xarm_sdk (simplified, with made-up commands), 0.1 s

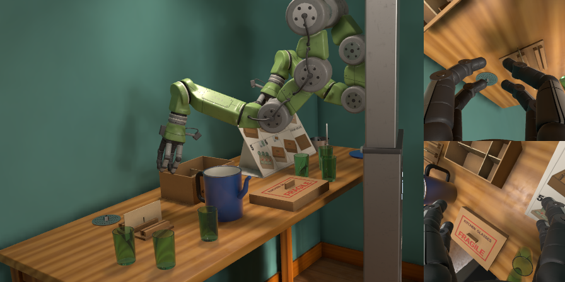R 338 -128 234, 35 44 -83, 19 -90 -39, 126, tips 18 -74 147, 18 74 147, -18 74 147, -18 -74 147. L 546 254 156, 24 21 -95, -62 79 2, 22, tips 18 19 146, 18 -19 146, -18 -19 146, -18 19 146. Base. Camera -213 1800 640, 35 -91 -23, -94 -34 -7
right.set_servo_cartesian([337.9, -128.1, 234.0, -154.6, -23.6, 1.0])
right.set_gripper_position(850)
right.move_thumb(18.4, -73.8, 146.7)
right.move_index(18.4, 73.6, 146.7)
right.move_middle(-18.4, 73.6, 146.7)
right.move_ring(-18.4, -73.6, 146.7)
left.set_servo_cartesian([546.3, 253.6, 155.5, 179.1, 18.4, -142.3])
left.set_gripper_position(147)
left.move_thumb(18.4, 18.8, 146.0)
left.move_index(18.4, -19.1, 146.1)
left.move_middle(-18.4, -18.9, 146.4)
left.move_ring(-18.4, 18.6, 146.2)
base.move(0.0, 0.0, 0.0)

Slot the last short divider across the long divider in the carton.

right.set_servo_cartesian([337.9, -128.0, 234.0, -154.6, -23.6, 1.0])
left.set_servo_cartesian([555.6, 316.8, 150.5, 178.5, 21.1, -127.6])
left.set_gripper_position(148)
left.move_index(18.4, -19.2, 146.0)
left.move_middle(-18.4, -19.0, 146.4)
left.move_ring(-18.4, 18.7, 146.1)
base.move(-0.1, 0.2, 0.0)
